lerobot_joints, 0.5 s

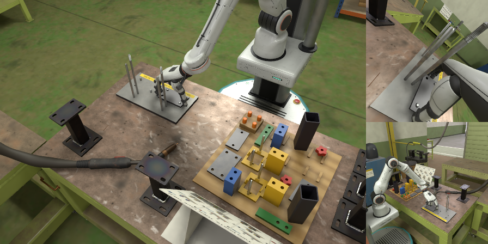R joints 16 24 118 -72 52 104, 520 -268 33, -4 -2 -100, 2 -100 2, 125, tips 22 -8 176, 34 138 178, 9 139 178, -15 61 79, -31 60 72. Torso joints 341. Base. Camera 1273 365 981, -52 -40 -76, -56 83 -5
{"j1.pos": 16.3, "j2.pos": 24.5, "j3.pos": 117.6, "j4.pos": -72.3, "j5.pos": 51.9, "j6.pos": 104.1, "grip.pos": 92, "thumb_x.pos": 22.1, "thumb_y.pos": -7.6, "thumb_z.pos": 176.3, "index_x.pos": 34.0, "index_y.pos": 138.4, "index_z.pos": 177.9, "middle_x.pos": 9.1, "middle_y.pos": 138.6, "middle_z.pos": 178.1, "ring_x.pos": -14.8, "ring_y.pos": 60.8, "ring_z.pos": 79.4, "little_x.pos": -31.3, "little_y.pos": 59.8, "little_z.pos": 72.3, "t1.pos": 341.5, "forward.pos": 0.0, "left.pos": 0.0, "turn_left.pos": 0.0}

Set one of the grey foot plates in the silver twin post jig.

{"j1.pos": 15.9, "j2.pos": 24.6, "j3.pos": 117.9, "j4.pos": -73.5, "j5.pos": 52.4, "j6.pos": 104.9, "grip.pos": 100, "thumb_x.pos": 21.7, "thumb_y.pos": -14.1, "thumb_z.pos": 175.8, "index_x.pos": 33.9, "index_y.pos": 143.5, "index_z.pos": 177.8, "middle_x.pos": 9.1, "middle_y.pos": 146.4, "middle_z.pos": 178.1, "ring_x.pos": -14.8, "ring_y.pos": 60.3, "ring_z.pos": 80.9, "little_x.pos": -31.3, "little_y.pos": 59.8, "little_z.pos": 74.8, "t1.pos": 341.4, "forward.pos": 0.0, "left.pos": -0.1, "turn_left.pos": 0.0}
